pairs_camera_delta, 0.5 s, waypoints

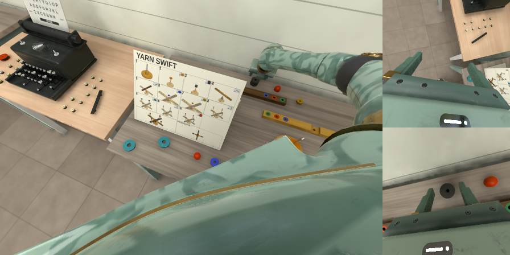R 340 -265 792, 19 -1 98, 93 34 -17, 60. L -501 23 333, -35 8 93, 73 -61 33, 110. Base. Camera 638, 0 -47 -89

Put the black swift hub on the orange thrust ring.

R: position x=-2 y=+20 z=+36 | L: position x=+0 y=+0 z=+0 | base forward=+0 left=+0 turn_left=+0.0
